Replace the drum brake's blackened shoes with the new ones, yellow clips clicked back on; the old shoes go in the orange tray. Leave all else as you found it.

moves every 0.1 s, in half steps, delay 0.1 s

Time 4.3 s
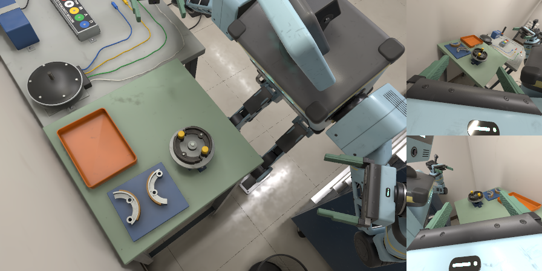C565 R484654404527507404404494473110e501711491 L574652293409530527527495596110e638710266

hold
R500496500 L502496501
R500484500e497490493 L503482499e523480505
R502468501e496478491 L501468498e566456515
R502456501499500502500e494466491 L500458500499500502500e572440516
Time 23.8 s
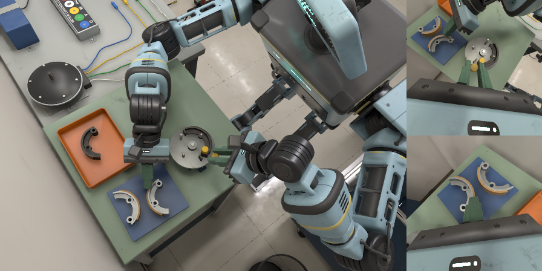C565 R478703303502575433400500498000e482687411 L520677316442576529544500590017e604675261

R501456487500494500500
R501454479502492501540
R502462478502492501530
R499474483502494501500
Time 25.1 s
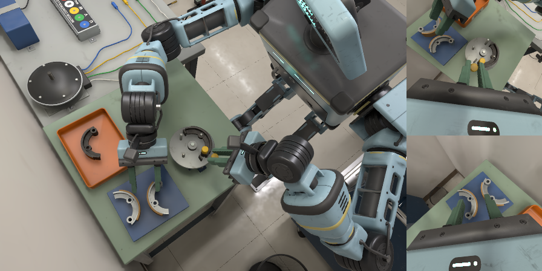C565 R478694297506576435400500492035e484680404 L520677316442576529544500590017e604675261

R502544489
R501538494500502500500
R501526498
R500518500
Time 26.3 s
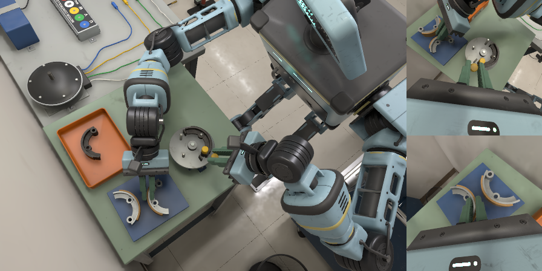C565 R478705295505575435400500493008e485685404 L520677316442576529544500590017e604675261

hold
hold
R503478502
R506452509500498500500
R515428526500492500500
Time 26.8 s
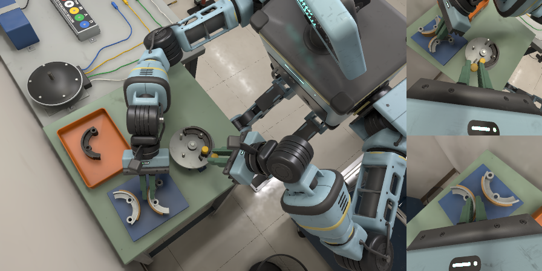C565 R479701296505576435400500493008e485684404 L520677316442576529544500590017e604675261

R526420546500484500500
R538428563500478500500
R545440577501476498500
R550452582501474498500
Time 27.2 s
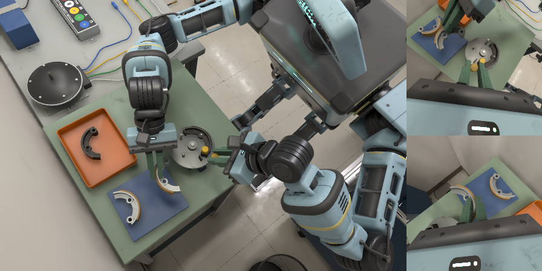C565 R487684309514575436402500478008e480678412 L520677316442576529544500590017e604675261

R549462581501472498500
R537488562501478498500
R524508538501486498500
R513512517
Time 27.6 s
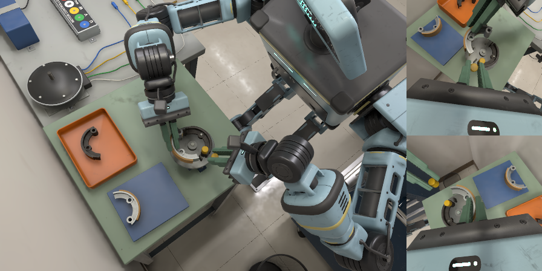C565 R495680323524575439407500463008e477679421 L520677316442576529544500590017e604675261

R505506508500498500500
hold
hold
hold
R502508501499498502500
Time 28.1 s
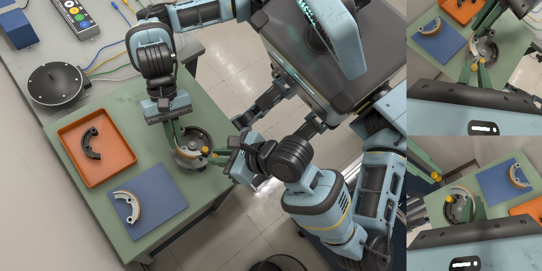C565 R496681324525575439407500462008e477680422 L520677316442576529544500590017e604675261

R502516504498498503500
R501522503
R500526500
R500528500
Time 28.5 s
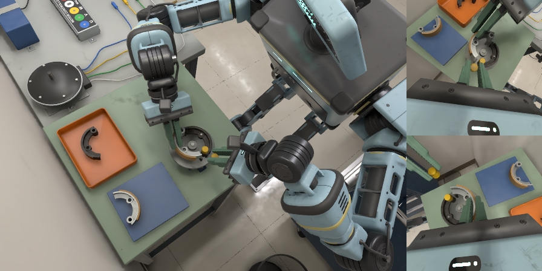C565 R496684324524575439408498462008e477681423 L520677316442576529544500590017e604675261

R502530501
R502526501
R499522502
R502514501
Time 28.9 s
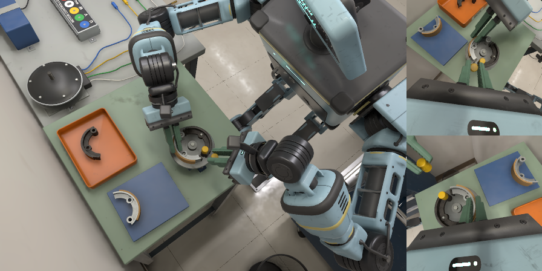C565 R496690324524575439408498462008e478685425 L520677316442576529544500590017e604675261

hold
R502502501
hold
R502502501500500500514
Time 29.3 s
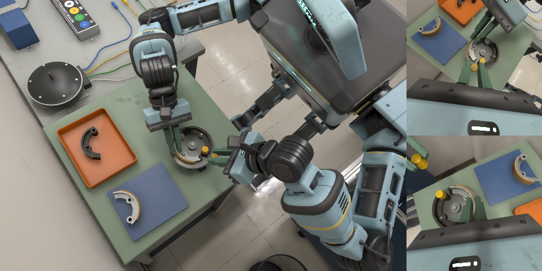C565 R496691324524575438408498462008e478686425 L520677316442576529544500590017e604675261

hold
hold
R500500500
R500496500
R499476506
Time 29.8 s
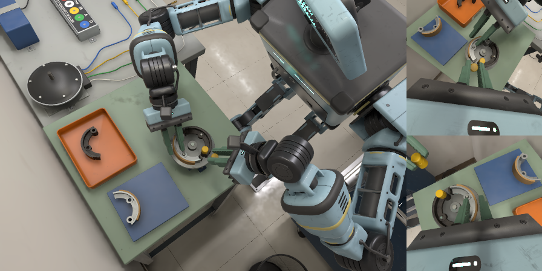C565 R496692324524575438408498462022e478686426 L520677316442576529544500590017e604675261

R496456518500500500510 L498500503
R493448550503500499500 L483500516
R489452580503498499519 L467502531
R484468598501498498500 L448502550
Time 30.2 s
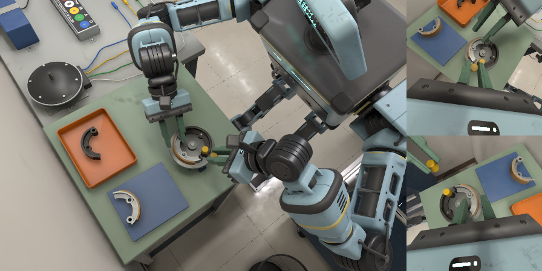C565 R495684329524576439408498462032e477682428 L519677317442576529544500590017e602675261

R485486601502500497504 L437506565
R489494583 L432510569
R492496559 L436518562
R497500528 L456526541
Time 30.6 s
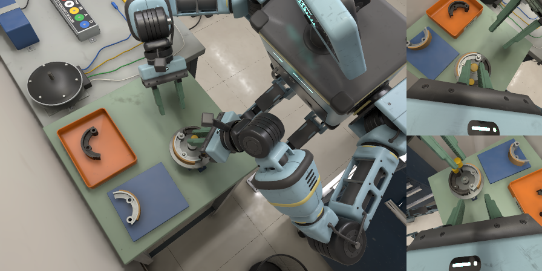C565 R492679351525576440408500462045e476680449 L504679332443577529545500589017e584674272

R499500509 L479530520
L494522506
L499510502
hold
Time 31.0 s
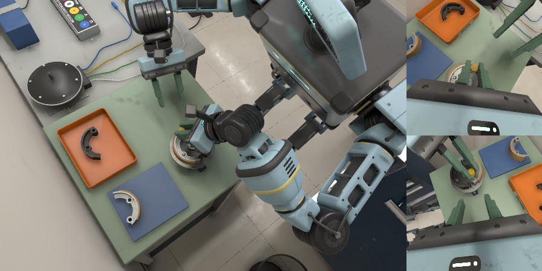C565 R492679354525576440408500461045e477680450 L499684336442576529544500590017e582677274

hold
hold
L500508500
L502518501
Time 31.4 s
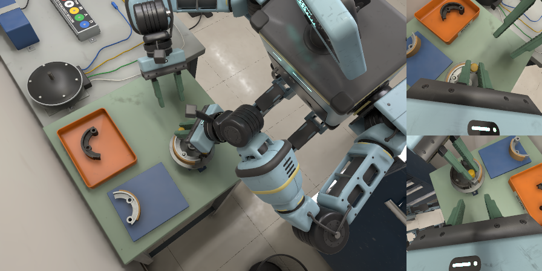C565 R492679354525576440408500461045e477680450 L499684336442576529544500590017e582677274

L502526501
L500526500
L501526498498500499500
L503526499e507504497
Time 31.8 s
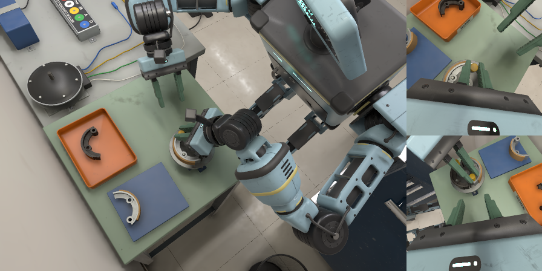C565 R492679354525576440408500461045e477680450 L499689336442576529544500590017e583680274

L504530498499500494500
L504538498
L506540499
L506534499
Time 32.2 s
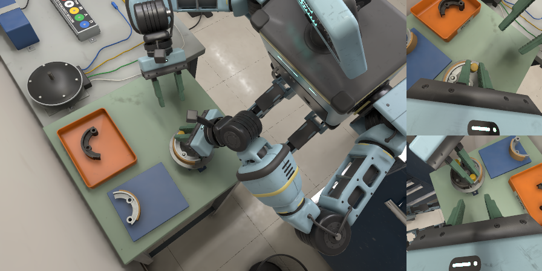C565 R492679354525576440408500461045e477680450 L499690336440575529544501590017e584680273

L503520499498500492500
L500508500499500494500
L500504500
hold
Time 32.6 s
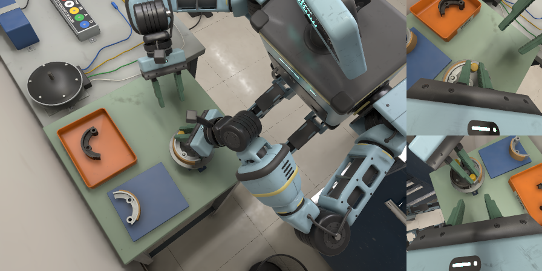C565 R492679354525576440408500461045e477680450 L499690336441576529544500590017e584680273

hold
L500500500
L500496500
L500494500
hold
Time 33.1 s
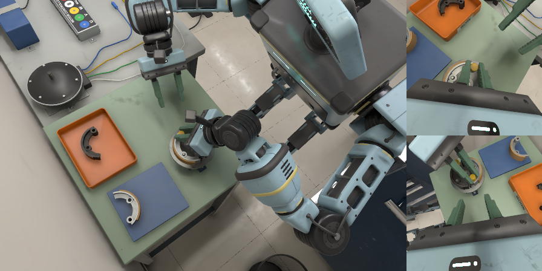C565 R492679354525576440408500461045e477680450 L499690336442576529544500590017e583680273

hold
L500494500500500500517
hold
hold
hold
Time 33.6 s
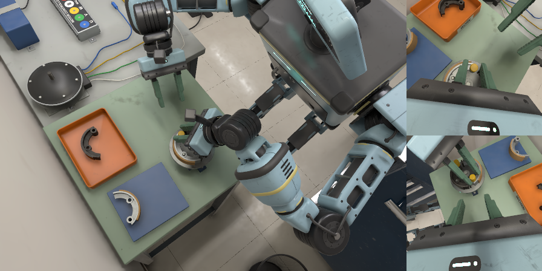C565 R492679354525576440408500461045e477680450 L499689336442576529545500590034e583679273

L503490499
L507468497
L527462483
L559476461499500497500
